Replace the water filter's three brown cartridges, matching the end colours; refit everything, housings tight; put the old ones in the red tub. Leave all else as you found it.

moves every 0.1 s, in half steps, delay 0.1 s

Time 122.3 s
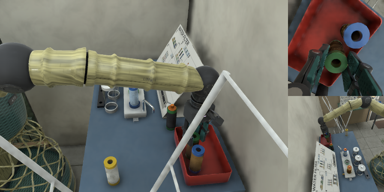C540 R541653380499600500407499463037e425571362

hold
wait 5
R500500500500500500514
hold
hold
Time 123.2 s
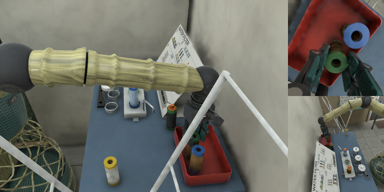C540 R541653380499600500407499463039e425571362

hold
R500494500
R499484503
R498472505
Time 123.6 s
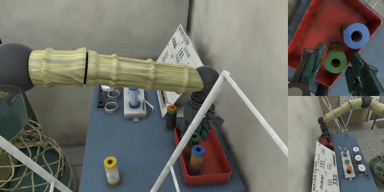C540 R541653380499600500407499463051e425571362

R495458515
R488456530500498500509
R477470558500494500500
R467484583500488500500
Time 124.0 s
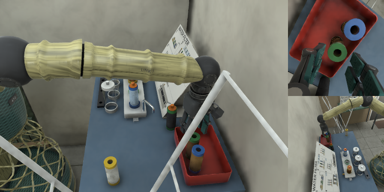C540 R540646383499600500407500462052e423567364

R463494595500480500500e485468523
R461498597500476500500e486474520
R461500591500476500500e489478523
R466498585500476500500
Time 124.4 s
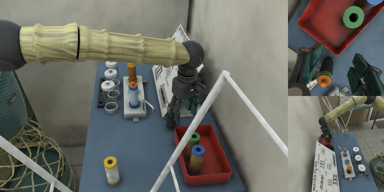C540 R532644402500600500413500451060e420559369

R475498565502480499500
R484500542503484501500
R492500518
hold
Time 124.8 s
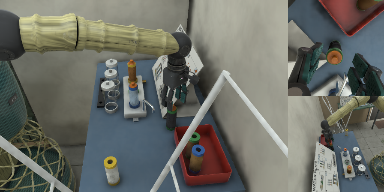C540 R527644416500600500422500438060e418556373

R498498501500500500500
hold
R500502500
R501512502
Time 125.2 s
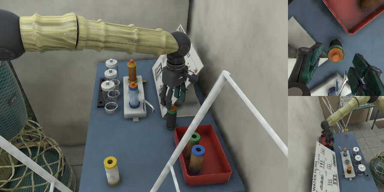C540 R526644417500600500422500437060e418556373

R499522503
R498536501
R498544501
R500540500
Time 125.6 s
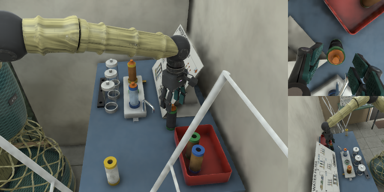C540 R526648417500600500422500437060e419557374

R501528502e509512495
R499512503
hold
hold
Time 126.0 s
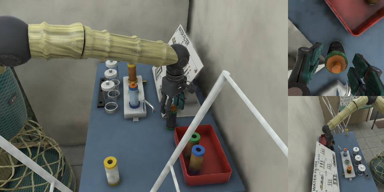C540 R526655418500600500422500437060e421559373

R500498500500500500467
hold
R500500500
hold
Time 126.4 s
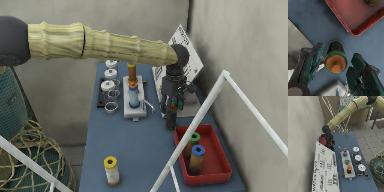C540 R526655418500600500422500437046e421559373

hold
hold
R500496500
R500480500
R497458503
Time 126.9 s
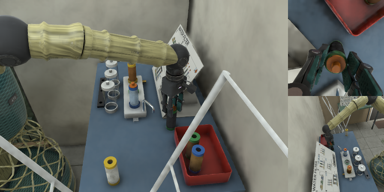C540 R526655417500600500422500437038e421559373

R487432516
R474418533e472460510
R459416551e466454517
R451424563e464452524
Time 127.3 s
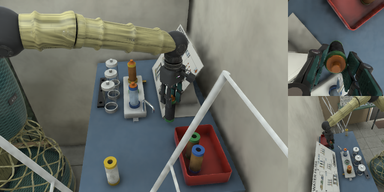C540 R523642421500600500422500437038e416553374

R445432570e464452528
R444440572e464456528
R442444575e464458530
R441446577e465460532
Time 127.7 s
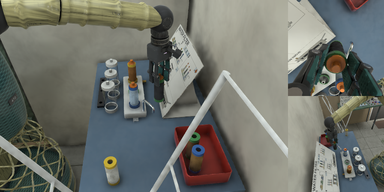C540 R512627435500600500422500437038e408543380

R437448579e465462532
R437452579e464466535
R436468579e466470536
R436490581e473476536
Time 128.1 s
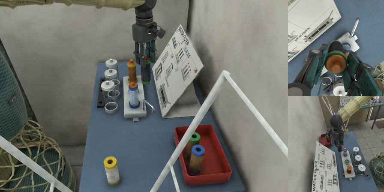C540 R499616452500600500422500437038e400534388

R444528572
R455560557
R474586533
R487592516e523520511
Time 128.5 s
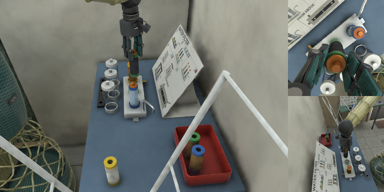C540 R487621468500600500422500437038e396530396

R495574504e524520502
R498548501e515512501
R498522501
hold
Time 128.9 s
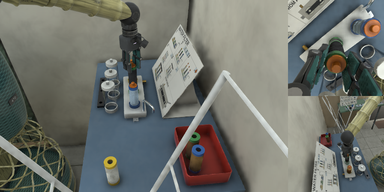C540 R485637470500600500422500437038e400534397

hold
hold
R500500500
R503504501
R502506499
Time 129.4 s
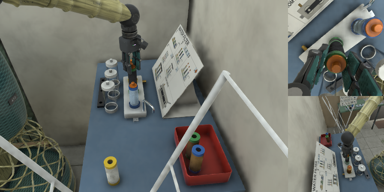C540 R485638470500600500422500437038e400534397

R500508500
R500510500
R500512500
R500512500
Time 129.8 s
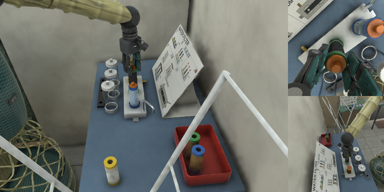C540 R485640470500600500422500437038e401535398

R498510501
R498510501
R500510500
R502510499
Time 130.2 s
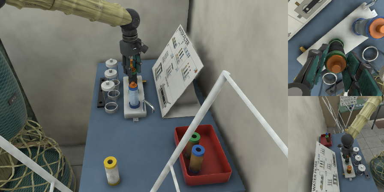C540 R485642470500600500422500437038e402535398

R500510500
R500510500
R500510500
R500510500
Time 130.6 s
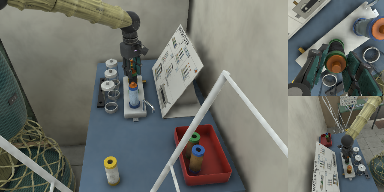C540 R485645470500600500422500437038e402536399

R498510501
R498510501
R500510500
R500508500
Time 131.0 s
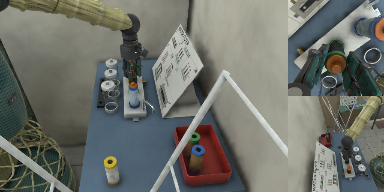C540 R485647470500600500422500437038e403537399

R500500500
hold
hold
hold
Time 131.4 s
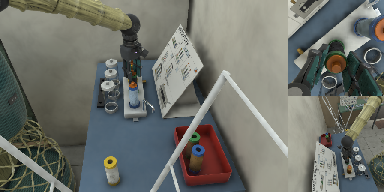C540 R485647470500600500422500437038e403537399

hold
hold
R500500500500500500518
hold
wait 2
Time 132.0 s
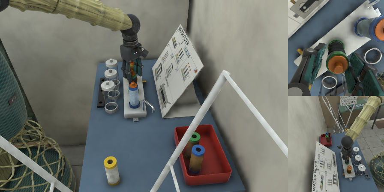C540 R485647470500600500422500437057e403537399

R500496500
R500480500
R501462502
R499446503
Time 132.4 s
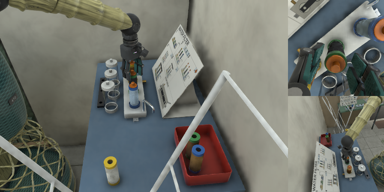C540 R485645470500600500422500437056e402536399

R499444509500500500490
R497460537e494496519
R495480566e505508541
R494498588e508514561
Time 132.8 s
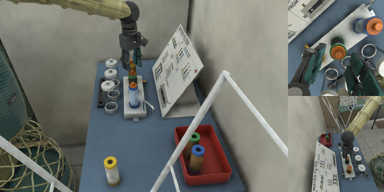C540 R485635473500600500422500437046e399533400

R493506590e509518565
R492508571e508516550
R493506545
R497502520
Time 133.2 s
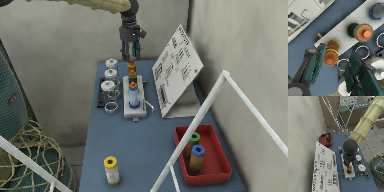C540 R484635491500600500422500437046e401537413

hold
hold
R500502500500500500486
R500512500
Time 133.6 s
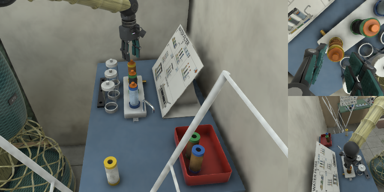C540 R483635493500600500422500437046e401537415

R501524502
R501530502
R498526501
R498514501
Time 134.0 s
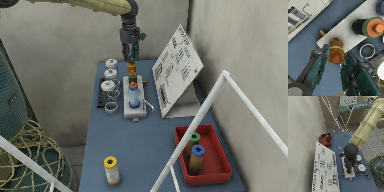C540 R483640493500600500422500437032e402539416

R500504500
hold
R500498500500500500468
hold
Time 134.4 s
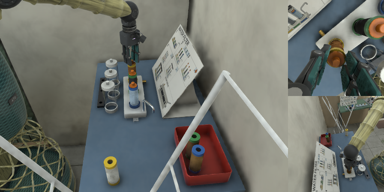C540 R483642493500600500422500437032e403539416

hold
R500500500
hold
hold
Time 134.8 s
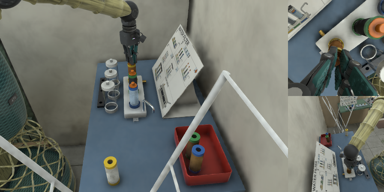C540 R483642493500600500422500437008e403539416

R500498500
R500484500
R499466498
R499450481e487484477
R500446460e485478461
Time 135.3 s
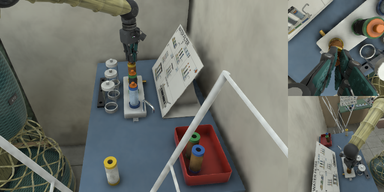C540 R483638493500600500422500437008e401538416

R500458430e483474442
R498472409e482472430
R499488398e483478425
R500496396e484482427
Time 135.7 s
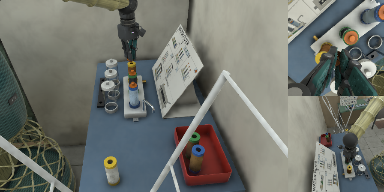C540 R483629479500600500422500437008e398532404

R498502396e484486427
R499504398e484488429
R499506398e484490429
R500506396e482492430
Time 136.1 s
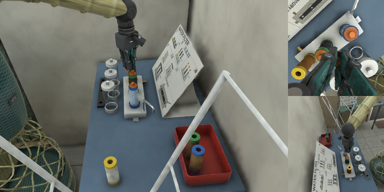C540 R483629457500600500422500437008e394529387

R498506396e481494432
R498508396e481498432
R500508397e481500432
R500506397e481502432
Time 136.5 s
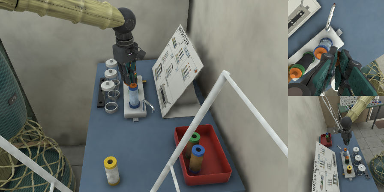C540 R482631434500600500422500437008e390528372

R499506398e480502435
R499506398e478504436
R500506396e477506438
R499506398e477508438
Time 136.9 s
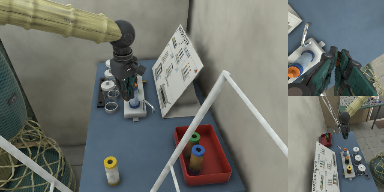C540 R482632411500600500422500437008e385529357

R499506398e477510438
R500508397e478512440
R500508397e477514443
R498506396e477516443
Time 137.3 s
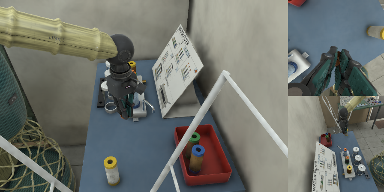C540 R482634389500600500422500437008e380531343

R499504400e476516447
R500504408e480514452
R500504432e485512465
R500504455
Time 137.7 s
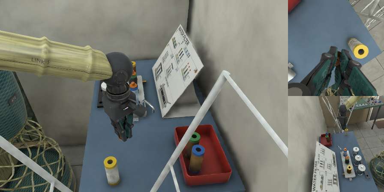C540 R482635367500600500422500437008e375535330

R499502479
hold
hold
hold
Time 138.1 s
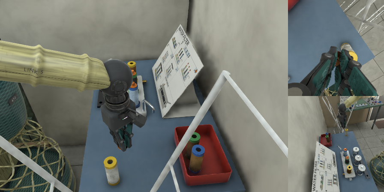C540 R482636361500600500422500437008e374536328

R485506493
R467512485
R450524480
R446538480e465502468
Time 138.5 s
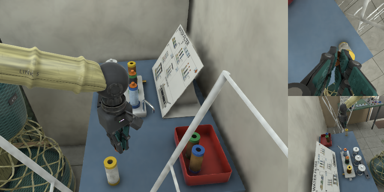C540 R478637359500600500422500437008e371535326

R463548486500500500500
R487548494
R498538501
R501522502
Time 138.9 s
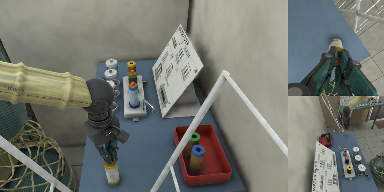C540 R470647356500600500422500437008e368536322

hold
hold
hold
R498502501500500500526
